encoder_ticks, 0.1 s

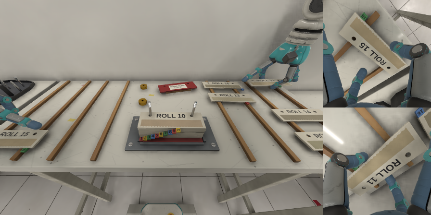R joints 78 63 -99 79 -79 62 -153, 517 -395 33, 0 0 -100, 100 1 0, 42, tips 0 -28 123, 92 0 112, 0 28 123, -92 0 112. L joints 49 87 -71 135 -106 70 -117, 295 353 47, 0 0 -100, -100 -2 0, 56, tips 0 35 123, 95 0 110, 0 -35 123, -93 0 111. Torso joints 487. Base. Head 0 43. Camera 160 0 236, 73 0 -68, 0 -100 0
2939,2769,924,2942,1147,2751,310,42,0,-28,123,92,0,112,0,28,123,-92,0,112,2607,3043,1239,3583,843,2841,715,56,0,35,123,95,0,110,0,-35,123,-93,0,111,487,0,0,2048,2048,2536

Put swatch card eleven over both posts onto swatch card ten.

2980,2792,921,3058,1121,2766,414,27,0,-21,121,87,0,116,0,19,120,-87,0,116,2607,3043,1239,3583,843,2841,714,56,0,35,123,97,0,109,0,-35,123,-96,0,108,487,0,0,2048,2048,2536
